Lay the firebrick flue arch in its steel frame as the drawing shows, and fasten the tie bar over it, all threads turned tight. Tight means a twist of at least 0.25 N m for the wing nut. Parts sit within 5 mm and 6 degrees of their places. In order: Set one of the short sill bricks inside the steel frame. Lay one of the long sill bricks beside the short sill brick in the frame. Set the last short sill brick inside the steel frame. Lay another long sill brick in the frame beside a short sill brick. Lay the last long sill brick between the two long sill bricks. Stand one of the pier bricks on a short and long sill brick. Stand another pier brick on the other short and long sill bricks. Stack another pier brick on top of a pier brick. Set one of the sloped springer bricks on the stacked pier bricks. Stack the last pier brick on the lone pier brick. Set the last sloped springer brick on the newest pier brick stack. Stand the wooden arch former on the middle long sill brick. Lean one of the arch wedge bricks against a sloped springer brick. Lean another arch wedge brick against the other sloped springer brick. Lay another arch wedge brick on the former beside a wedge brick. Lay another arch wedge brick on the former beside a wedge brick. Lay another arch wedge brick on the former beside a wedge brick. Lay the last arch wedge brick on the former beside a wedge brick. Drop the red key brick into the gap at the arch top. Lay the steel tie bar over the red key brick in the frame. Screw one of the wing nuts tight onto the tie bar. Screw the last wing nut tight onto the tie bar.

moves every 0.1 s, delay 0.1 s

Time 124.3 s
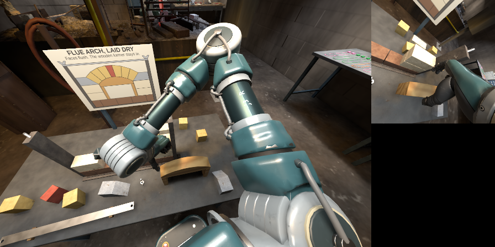C548 R480611306522597494518502598082t515498625i524595626m506595626r490540566l479540559e521526331

R561518492496531497500e543516508
R560520493496531498500e552519506
R559521493495531499500e564526502
R560523493495530499500e573530495
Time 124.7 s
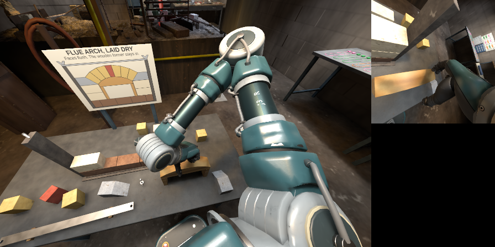C548 R508619301517596478564506577082t515498625i524595626m506595626r490540566l479539560e545533334

R559526494496529499500e578532486
R557530493496528499500e586542474
R554533492496526500500e587548460
R547537493498522500500
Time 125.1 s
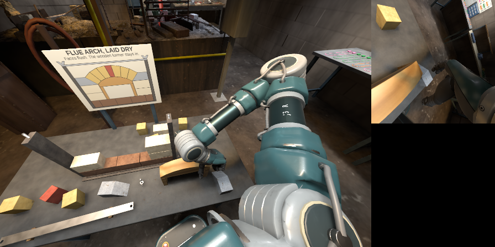C548 R532631298506594466590510543082t515498625i524595626m506595626r490540566l479539560e581550323

R537539495499519500500e548529461
R522535497499514500500e527522475
R512528498499509500500e511513488
R503516499500504500500e502506497
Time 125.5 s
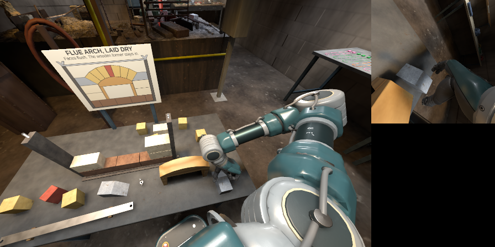C548 R545644296497593463597512520082t515498625i524595626m506595626r490540566l479539560e592558313

hold
hold
hold
hold
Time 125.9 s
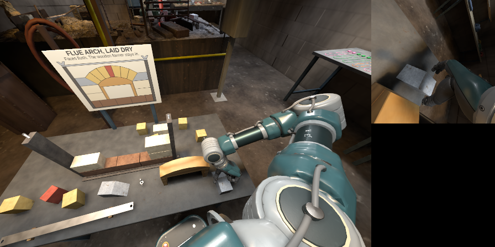C548 R546649296495593463598512517082t515498625i524595626m506595626r490540566l479539560e593560312

hold
R499500499
hold
R499500499
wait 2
R500508499500501500500t500504500i500497500m500496500
R500517499e499510500
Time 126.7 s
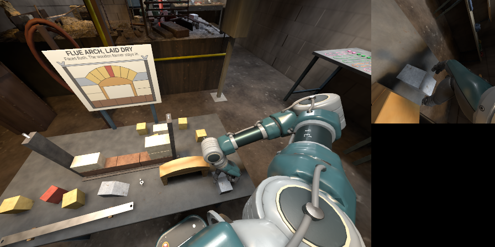C548 R545649296495593463598512517082t515498625i524595626m506595626r490540566l479539560e592560313

R500520499500501500500m500496500
R499518499t500503500i500497500m500495500
R499513499t500503500m500495500
R499509498t500503500i500497500m500495500
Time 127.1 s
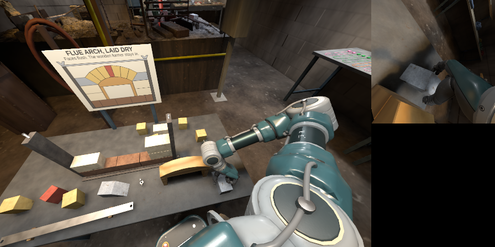C548 R545657296495593463598512516073t515503625i524591626m506590626r490540566l479539560e590564314

R500506499t500503500i500497500m500495500
R500503499t500503500m500495500
R500501499t500503500i500497500m500495500
Rt500503500i500497500m500495500
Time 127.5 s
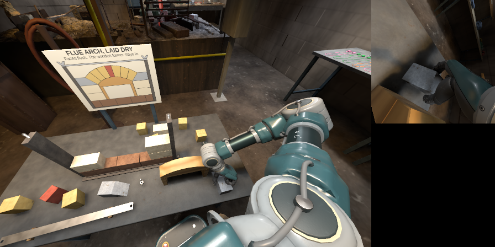C548 R546660296495593463598512516064t515506625i524588626m506584626r490540566l479539560e589566315

Rt500503500m500500499
R499500499t500503500i500497500
Rt500503500i500497500
Rt500504499i500496499
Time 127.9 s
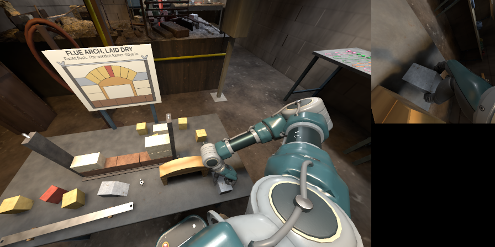C548 R546660296495593463598512516057t515510625i523583626m506583625r490540566l479539560e589566315

Rt500504500i500496500
Rt500500499i500500499
Rt501514499i500493500m500493500r500501498l500501499
Rt502530494i499486498m500486497r500500497l501500497
R500498499t503540489i498480497m500481495l501500497
R500490499r500500497l501500497
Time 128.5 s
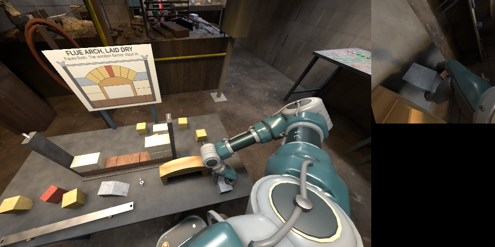C548 R546660296495593463598512516052t515514624i524581625m506581625r491540564l479539557e589566315

R499480499t503540488i498478496m500479494r500500497l500500497
R498467500
R497456501r500500497l500500498
R495446503l500501498
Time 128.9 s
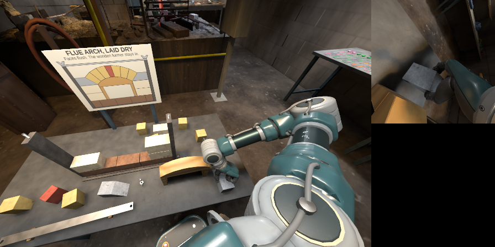C548 R545650296495593463598512516051t516515624i524581625m507581625r491540561l479539555e592563312

R492441504r499500497l500501498
R488439506
R483441506
R476445506m499479494r500501499l500501499
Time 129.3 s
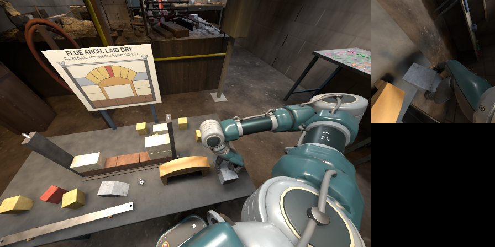C548 R540622300494593463598512516051t516515624i524581625m507581625r490540558l479540552e596555309

R471450505
R472461504e473463521
R475474502r500501499l500501499e474448516
R478479501e475447510
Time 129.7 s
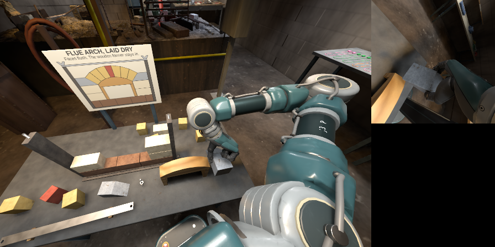C548 R531607302495593463598511516051t516515624i523581625m506581625r490541557l478541552e588549316

R480480501e478458505
R477480501500498500500r500502499e475467506
R464477501500489500500e457463511
R452474501500479500500e441457511
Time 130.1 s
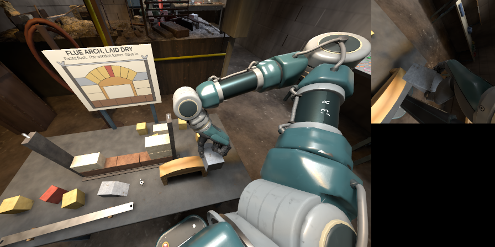C548 R521598303496593463598511518051t516515624i523581625m506581625r490542556l478542551e576529321

R447476500500471500500e435455504
R450480499500467501500e440464498
R454484499500466501500e448474495
R456487500500465501500e453476491
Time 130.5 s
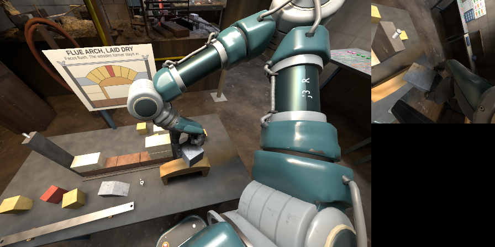C548 R498589304515593465577511562051t516515624i523581625m506581625r490543556l478542551e545508323

R457490501500465501500e459483491
R457491502500465500500e465492494
R457494505500465500500e471500498
R458497508501465501500e476503500
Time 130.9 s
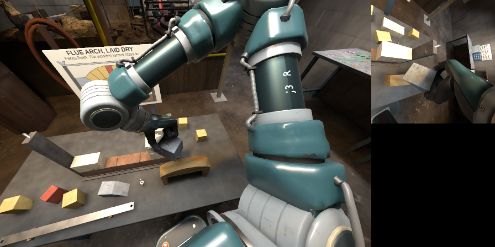C548 R483585306529592474542512590051t516515624i523581625m506581625r490543556l478542551e531503321

R460501514500465501500e483507503
R464507522500468501500e491512507
R476517535500477501500e501518512
R489525544501487501500e509527518
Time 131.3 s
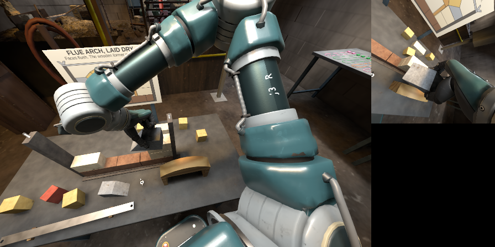C548 R467588314538592489495514599051t516515624i523581625m506581625r490543556l478542551e523506322

R501530542501495501500
R507531533
R507526519
R505520509500500501500
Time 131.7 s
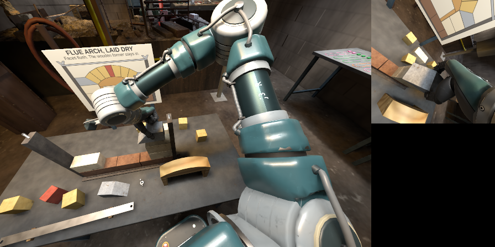C548 R467600330538592492487514598051t516515624i523581625m506581625r490543556l478542551e526516327

R503511503
R501503500
hold
hold
R503503499501500501500
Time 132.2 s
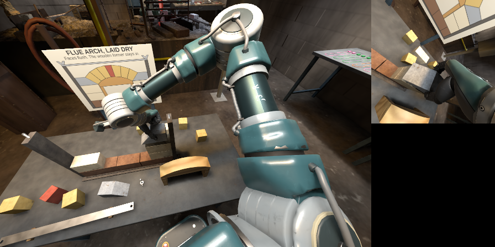C548 R468605332538592492487514598051t516515624i523581625m506581625r490543556l478542551e527520329

R506507499501500502500
R506509500
R505508500
R503507499500499500500
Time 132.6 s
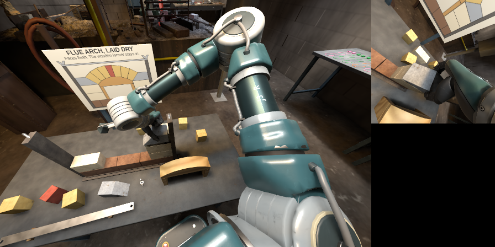C548 R470608332536593493487513598051t516515624i523581625m506581625r490543556l478542551e529521330

R502505499
R501504499
R500503499
hold
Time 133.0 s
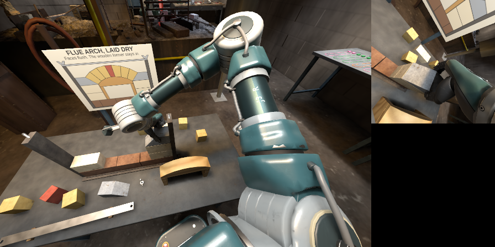C548 R472610332536593493486513598051t516515624i523581625m506581625r490543556l478542551e529523331

hold
R500501499t501521496i500489499m500489498
Rt501500500i500500501m500499500
Rt500499500i500501500m500501500
Rt500499500i500502500m500502500
Rt500499500i500502500m500502500
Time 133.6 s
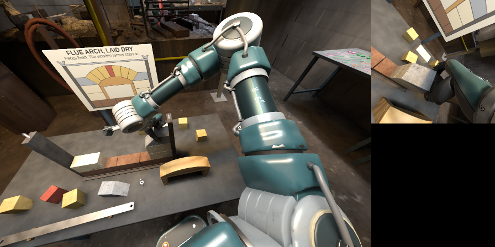C548 R471611332536593493486513598056t515512624i524582626m506582625r490543556l478542551e529523331

R500499498t500499500i500503500m500503500
R500498499t500491500i500508500m500508500r500498504l500499503
R499495499t500487500i500512500m500513501r500499504
R498488499i500510500m500511500r500498507l501498506
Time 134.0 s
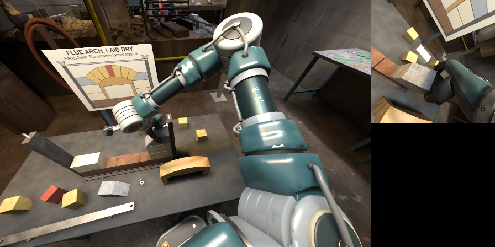C548 R472611332536593493486513598062t515509624i524587626m506586625r490542557l478542551e530523331

R497480500i500504500m500505500l500499503e504489496
R493475509499502502500m500499500r500500503l500500503e505488495
R490474521498504503500r500500502l500500502
R496483538497506505500m500499500r500500502
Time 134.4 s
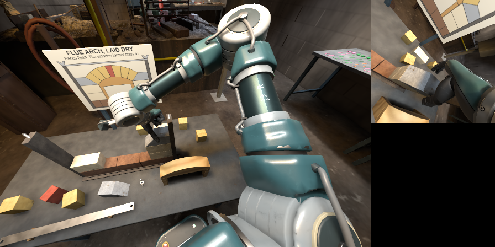C548 R469602336534594491488514598082t515498624i524596626m506595626r490541563l478540557e532519329

R506494550497507507500t500501500
R521506552496508507500r500500502l501500501
R531514546497508508500e537517503
R539521536498508508500
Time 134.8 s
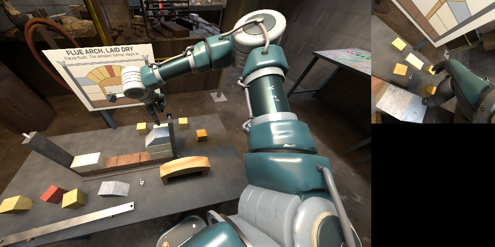C548 R474602355524595482497519598081t515499624i524595626m506595625r490541566l479540558e545524331

R543525526498507507500l500499501
R542527517498506506500
R538525512499505505500
R529520509499503503500e529522495
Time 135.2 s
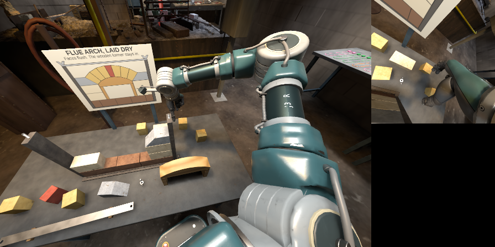C548 R489611365513597477504522597081t515499624i524595626m506595625r490541566l479539559e559531330

R521514507500502502500
R511508504
hold
hold
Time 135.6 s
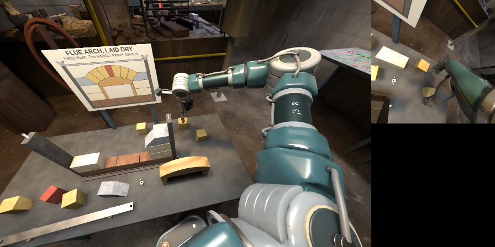C548 R498618369508597476506523597081t515499624i524595626m506595625r490541566l479539560e568538328

hold
B500500501
R500499499 B500500510
B500499526
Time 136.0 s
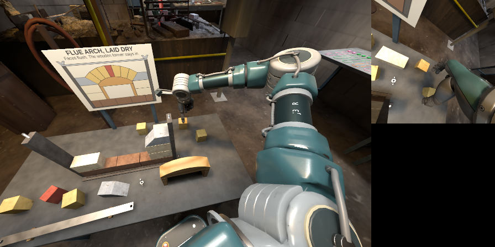C548 R499618369509597476506523597081t515499624i524595626m506595625r490541566l479539560e567538328

B501499544
B501499557
B501499563
B501498562
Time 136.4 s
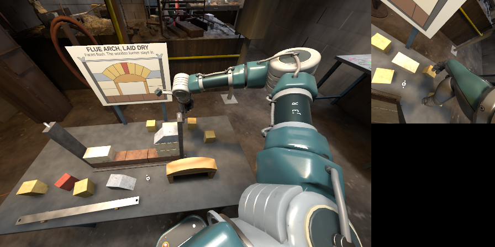C548 R498618369508597476506523597081t515499624i524595626m506595625r490541566l479539560e567538328

B501498554
B500499540
B500500522
hold
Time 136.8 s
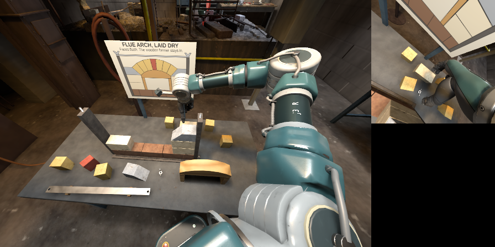C548 R499618368509597476506523597081t515499624i524595626m506595625r490541566l479539560e568538327

hold
hold
hold
hold
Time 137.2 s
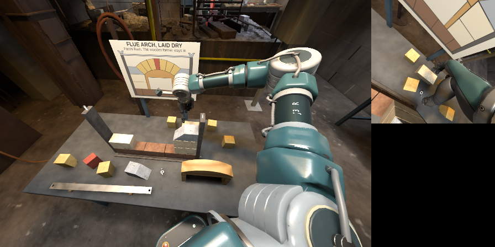C548 R499618369509597476506523597081t515499624i524595626m506595625r490541566l479539560e568538328

R504507505
R510516513
R516528521499502502500
R518536525499503504500
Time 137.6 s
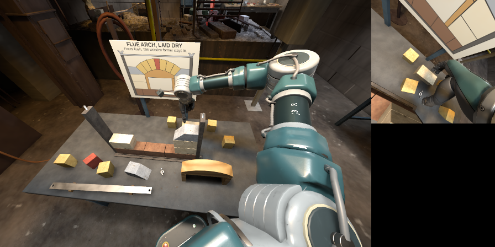C548 R501622373508597476506523597081t515499624i524595626m506595625r490541566l479539560e569541328

R518542525499504505500e499520503
R515544521499505505500e495519504
R509538514499504504500
R505530507
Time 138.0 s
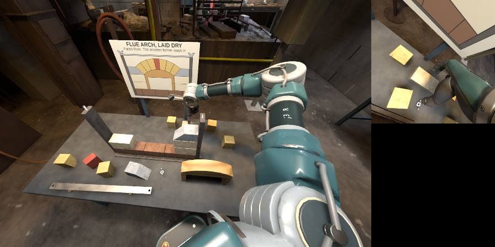C548 R507638382501596473510526596081t515499624i524595626m506595625r490541566l479539560e568547329

R502516502500501501500
hold
hold
R500498499501500500500
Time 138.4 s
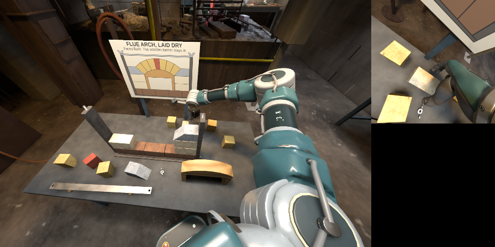C548 R509647384499596472512528595081t515499624i524595626m506595625r490541566l479539560e566551330

hold
hold
R499508499t500503500i500499500m500497500
R500516499500501500500t500505500i500497500m500495500
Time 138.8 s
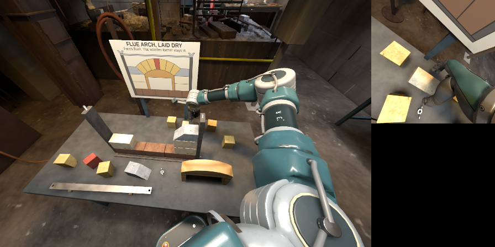C548 R509647384499596473512527596081t515499624i524595626m506595625r490541566l479539560e567551330

R500519498t500505500e498518500
R500517498t499505500i500497500m500495500e497516501
R501514499t499505500i500497500m500495500
R499509499501500500500t500505500i500497500m500495500
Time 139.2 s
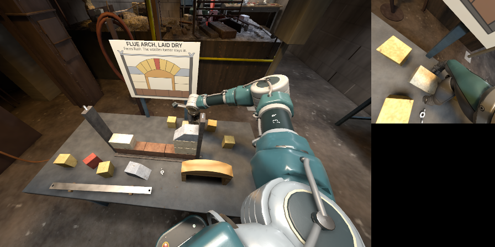C548 R509654384498596472512527595072t515504624i524592626m506590625r490541566l479539560e565557330

R499506498t500504500i500497500m500495500
R500503499t500504500i500497500m500495500
R500501499t500504500i500497500m500495500
Rt500504500i500497500m500501500
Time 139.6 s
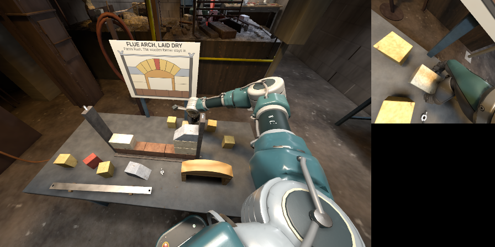C548 R509658384498596473512527596061t515510624i524589626m506584626r490541566l479539560e564558331

Rt500499500i500497500m500501500
Ri500496500
hold
Ri500496500
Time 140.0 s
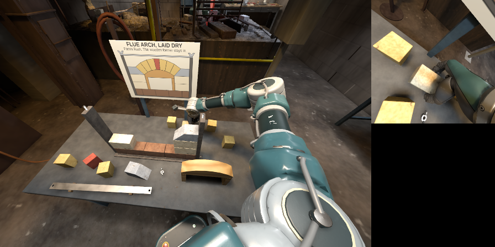C548 R509658384498596473512527596059t515510624i524584626m506584626r490541566l479539560e564558331

Ri500501500
Rt501515499i500494500m500493499r500500498l500500499
Rt502530495i499487499m500485497r500500497l501500497
Rt503540490i498480497m500480495
Rr500500497l501501497
Rt503539489i498478496m499478494r500500497l501500497
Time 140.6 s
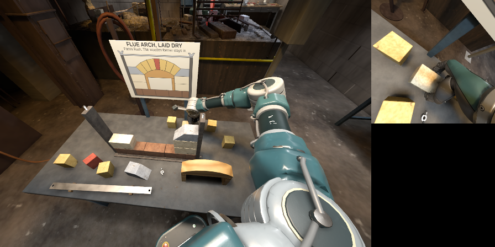C548 R509658384498596473512527596053t515514624i523582626m507582625r490541563l479539557e564558331

R500499498i499478496l500500498
Rr500500497l500500498
Rl500500498
hold
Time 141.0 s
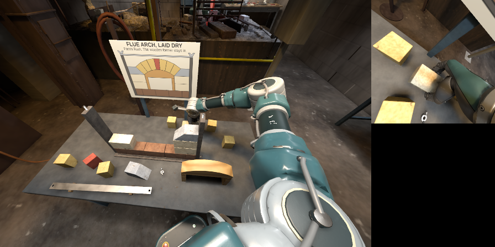C548 R509658384498596474512526596053t515514624i524582626m506582625r491540560l479539554e564558330

R500494498t503539488r499501497l500501498
R499484498
R494469498
R487457496
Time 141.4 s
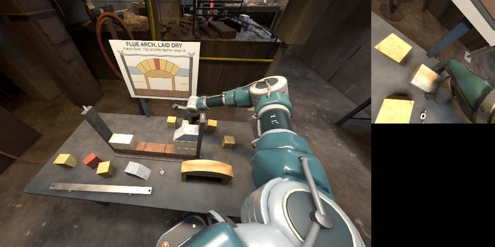C548 R509654383498596473512527596053t515515624i524582626m506582625r490541557l479540552e565557330

R476451493r500501499l500501499e496479501
R463450489
R452455486
R445462483
